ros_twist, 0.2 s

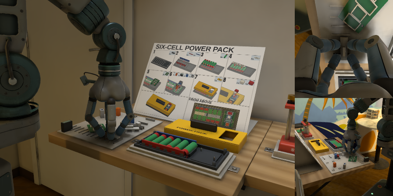R 390 -221 830, -1 0 -100, 45 -89 0, 28, tips 0 -24 157, 23 0 157, 0 24 157, -23 0 157. Base. Camera -248 -485 1095, 94 23 -24, 24 -97 2

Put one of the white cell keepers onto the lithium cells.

twist: {linear: {x: 0.000, y: 0.000, z: -0.005}, angular: {x: 0.00, y: 0.00, z: 0.00}}
gripper: {position: 0.028}
thumb: {thumb_x: 0.000, thumb_y: 0.000, thumb_z: 0.000}
index: {index_x: 0.000, index_y: 0.000, index_z: 0.000}
middle: {middle_x: 0.000, middle_y: 0.000, middle_z: 0.000}
ring: {ring_x: 0.000, ring_y: 0.000, ring_z: 0.000}
cmd_vel: {linear: {x: 0.000, y: 0.000}, angular: {z: 0.00}}
